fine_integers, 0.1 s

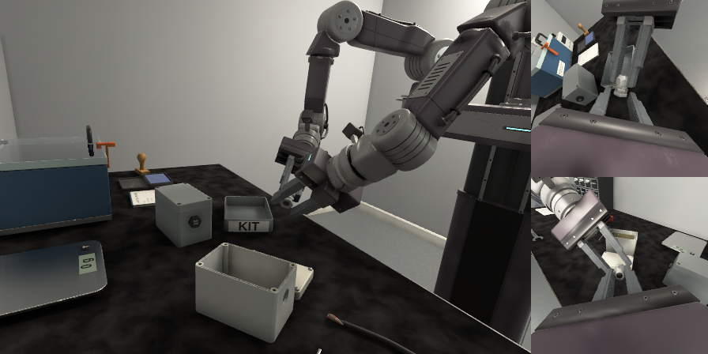R 540 -138 969, 65 61 -45, 75 -62 25, 23. L 564 -112 954, 16 -77 -62, -72 35 -61, 38. Camera 907 354 1176, -51 -82 -28, -86 51 6
53971,-13753,96876,-21641,-12341,-14905,2309,56353,-11234,95362,11400,-23996,12447,3797

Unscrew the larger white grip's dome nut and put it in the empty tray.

53894,-13732,96877,-21649,-12354,-14924,3,55988,-11519,95613,11751,-24411,11664,3797
